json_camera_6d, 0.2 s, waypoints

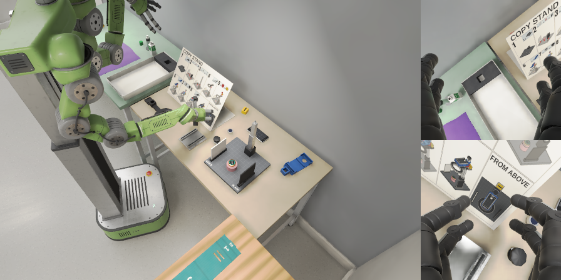R -31 -131 1479, 35 -7 93, 94 2 -35, 49, tips 19 -33 147, 18 33 147, -18 33 146, -18 -33 147. L -282 -636 1467, 56 28 78, 7 92 -39, 126, tips 18 74 147, 18 -74 147, -18 -74 147, -18 74 147. Base. Camera 1203, 0 -62 -79
{"right": {"position": [-0.031, -0.131, 1.479], "rotation": [-0.003, -0.997, -0.071, 0.937, 0.022, -0.348], "gripper": 0.049, "thumb": [0.019, -0.033, 0.147], "index": [0.018, 0.033, 0.147], "middle": [-0.018, 0.033, 0.146], "ring": [-0.018, -0.033, 0.147]}, "left": {"position": [-0.282, -0.636, 1.467], "rotation": [0.825, -0.271, -0.495, 0.070, 0.920, -0.386], "gripper": 0.126, "thumb": [0.018, 0.074, 0.147], "index": [0.018, -0.074, 0.147], "middle": [-0.018, -0.074, 0.147], "ring": [-0.018, 0.074, 0.147]}, "base": [0.000, 0.000, 0.000]}

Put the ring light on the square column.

{"right": {"position": [-0.073, -0.147, 1.511], "rotation": [-0.085, -0.996, 0.017, 0.965, -0.087, -0.248], "gripper": 0.050, "thumb": [0.019, -0.033, 0.147], "index": [0.018, 0.033, 0.147], "middle": [-0.018, 0.033, 0.146], "ring": [-0.018, -0.033, 0.147]}, "left": {"position": [-0.282, -0.636, 1.467], "rotation": [0.825, -0.271, -0.496, 0.070, 0.920, -0.386], "gripper": 0.126, "thumb": [0.018, 0.074, 0.147], "index": [0.018, -0.074, 0.147], "middle": [-0.018, -0.074, 0.147], "ring": [-0.018, 0.074, 0.147]}, "base": [0.000, 0.000, 0.000]}
